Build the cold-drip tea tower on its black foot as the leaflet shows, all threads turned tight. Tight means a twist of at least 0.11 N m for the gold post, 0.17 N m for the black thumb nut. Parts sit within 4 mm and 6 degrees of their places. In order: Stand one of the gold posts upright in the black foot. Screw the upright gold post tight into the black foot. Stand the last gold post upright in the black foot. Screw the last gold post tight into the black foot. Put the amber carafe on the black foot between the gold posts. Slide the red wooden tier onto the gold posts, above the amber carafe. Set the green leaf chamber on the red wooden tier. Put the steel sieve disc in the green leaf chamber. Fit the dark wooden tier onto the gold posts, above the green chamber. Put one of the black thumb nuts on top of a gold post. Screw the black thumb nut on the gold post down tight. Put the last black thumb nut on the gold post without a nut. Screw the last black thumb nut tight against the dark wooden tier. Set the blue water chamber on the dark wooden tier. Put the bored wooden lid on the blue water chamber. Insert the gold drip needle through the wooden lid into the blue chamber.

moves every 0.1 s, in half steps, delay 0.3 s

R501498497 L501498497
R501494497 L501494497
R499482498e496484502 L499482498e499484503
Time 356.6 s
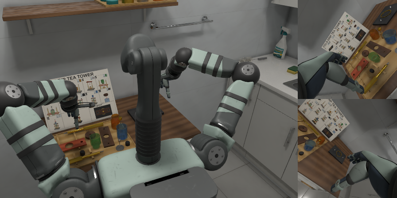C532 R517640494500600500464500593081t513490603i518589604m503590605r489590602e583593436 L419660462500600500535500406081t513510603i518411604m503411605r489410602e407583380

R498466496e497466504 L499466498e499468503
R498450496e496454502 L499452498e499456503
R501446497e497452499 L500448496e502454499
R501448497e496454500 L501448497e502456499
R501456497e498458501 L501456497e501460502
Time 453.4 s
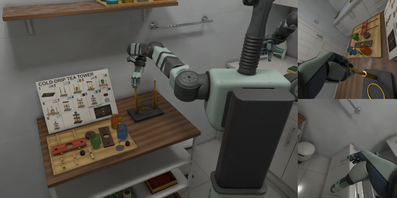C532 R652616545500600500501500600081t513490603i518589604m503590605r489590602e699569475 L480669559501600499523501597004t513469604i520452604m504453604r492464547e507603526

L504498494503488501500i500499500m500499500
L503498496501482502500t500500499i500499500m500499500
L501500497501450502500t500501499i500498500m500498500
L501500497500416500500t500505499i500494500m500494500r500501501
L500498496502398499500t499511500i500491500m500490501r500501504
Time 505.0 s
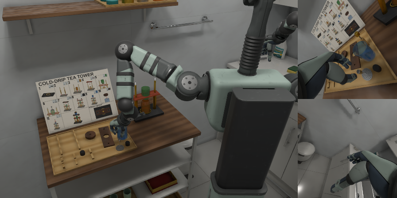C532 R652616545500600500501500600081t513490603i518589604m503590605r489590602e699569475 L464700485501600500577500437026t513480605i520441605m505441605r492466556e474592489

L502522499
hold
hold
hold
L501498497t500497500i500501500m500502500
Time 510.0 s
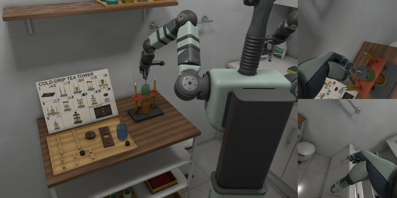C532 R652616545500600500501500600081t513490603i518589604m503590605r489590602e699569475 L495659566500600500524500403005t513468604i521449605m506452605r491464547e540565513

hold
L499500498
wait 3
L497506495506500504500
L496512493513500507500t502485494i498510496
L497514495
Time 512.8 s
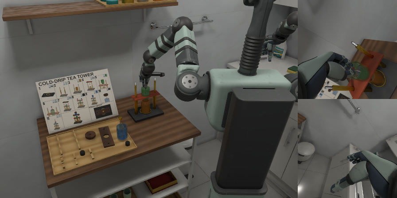C532 R652616545500600500501500600081t513490603i518589604m503590605r489590602e699570475 L494673566496600505524506403007t514470605i521448605m506452605r491464547e537573520

Lt500505500i500495500m500494500
Lt500510500i499491500m500489500r500501504
Lt499512500i499489500m500488500r501502505
Lt499512500i499489500m500488500r501502506
Lt499512500i499489500m500489500r500501505
Lt500512500i500489500m500489500
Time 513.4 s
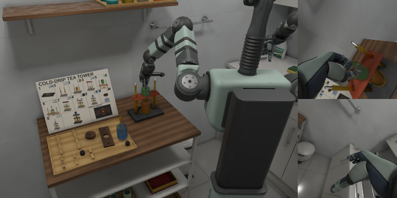C532 R652616545500600500501500600081t513490603i518589604m503590605r489590602e699570475 L494673566496600505524506403022t514477604i521440605m506444605r491465549e537573520

Lt500512500i500489500m500489500r500500502
Lt500511500i500490500m500490500
Li500494500
Li500498500
Li500501500
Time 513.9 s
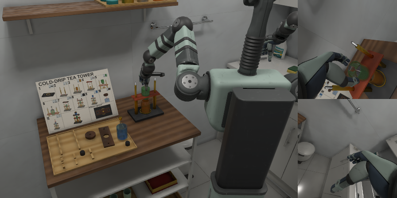C532 R652616545500600500501500600081t513490603i518589604m503590605r489590602e699570475 L494673566496600505524506403058t513495605i520423606m506426605r491466555e537573520

Li500502500
hold
L501498497
L501496497
hold
L498490496
L498478496
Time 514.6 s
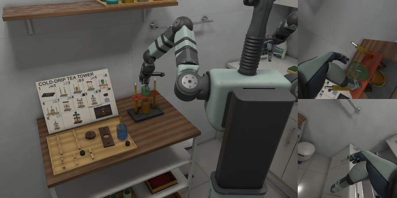C532 R652616545500600500501500600081t513490603i518589604m503590605r489590602e699570475 L494673565496600505524506403067t513501605i520421606m506421605r492466555e537573520

L487464487500490500500
L463454471500476500500
L436456452500460500500
L413470434499446498500
L404488423499440498500e487498497
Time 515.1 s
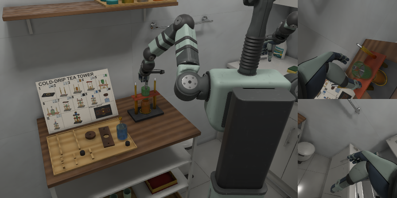C532 R652616545500600500501500600081t513490603i518589604m503590605r489590602e699570475 L491667563496600505531506405067t513501605i520421606m506421605r492466555e538569516

L400500416499436498500e483506506
L407514412499436498500e475516512
L415528410501438497500e466522517
L421542409502438499500
L430556412500438500500
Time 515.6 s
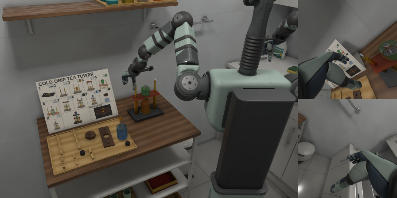C532 R652616545500600500501500600081t513490603i518589604m503590605r489590602e699569475 L468664544497600502575504434067t513501605i520421606m506421605r492466555e534567515

L437570413499438498500
L445580420501438497500
L452588426501438497500
L455596428502438499500
L462600436502442499500
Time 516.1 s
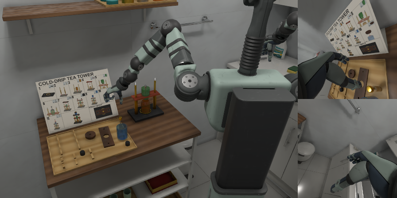C532 R652616545500600500501500600081t513490603i518589604m503590605r489590602e699570475 L450680521498600500599502484067t513501605i520421606m506421605r492466555e521580522

L469600451502448499500
L479588468502460499500
L492562484e483558506
L499534494
L504512498
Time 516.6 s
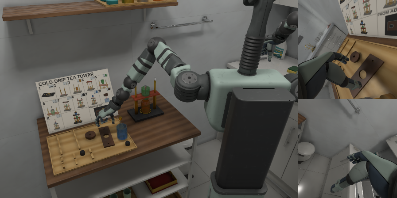C532 R652616545500600500501500600081t513490603i518589604m503590605r489590602e699570475 L441705507500600500595500532067t513501605i520421606m506421605r492466555e507601525

hold
L502498499
L500498500
L502512499501498497500
L503538496
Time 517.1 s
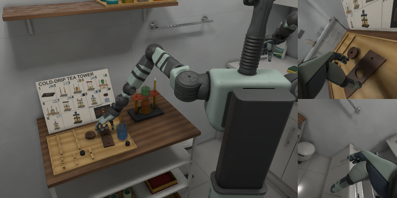C532 R652616545500600500501500600081t513490603i518589604m503590605r489590602e699569475 L441710507499600500594501534067t513501605i520421606m506421605r492466555e506606526

L504552496501496497500
L504548498
L502532499
hold
hold
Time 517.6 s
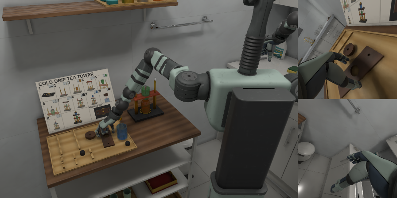C532 R652616545500600500501500600081t513490603i518589604m503590605r489590602e699569475 L441717507501600500593499536067t513501605i520421606m506421605r492466555e505611526

Lm499498500
L501502497
Lt500497500i500503500m500504500
Lt500495500i500504500m500506501
Li500504500
Lt500496500i500504500
Lt500496500i500504500m500505500
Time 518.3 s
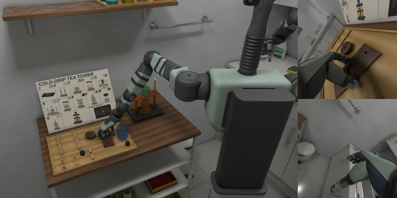C532 R652616545500600500501500600081t513490603i518589604m503590605r489590602e699569475 L441720507500600500593500536065t513499605i520422606m506422605r492466555e504615526

Lt500496500i500504500
Lt500501500i500499500m500505500
Lt500501500i500499500m500505500
hold
Lm499500500
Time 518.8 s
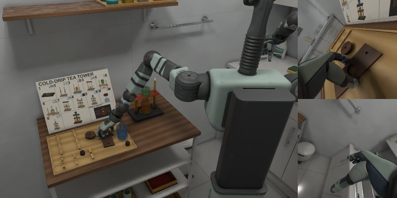C532 R652616545500600500501500600081t513490603i518589604m503590605r489590602e699569475 L441720506500600500593500536057t513496605i520426605m506427605r492466555e504615526

Lt500492500i499503500m499503500
Lt501485499i499507500m499507499r500500498
Lt501480499i499509500m500510499
Lr500500497
L502492499t501480498i500510500m500511499
L502478499r500500498
L500448504500510500500r500500498
L504418516500526500500
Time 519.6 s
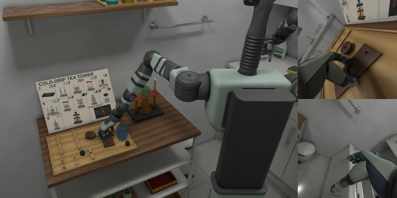C532 R652616545500600500501500600081t513490603i518589604m503590605r489590602e699569475 L442719506501600500593499536053t513493605i520427606m505428605r492466552e504614525

L511396530498542501500i499510499r500500498
L515384544498556501500e546410497
L520382553500564500500r500499498
L527382558501568502500
L534388559501568502500
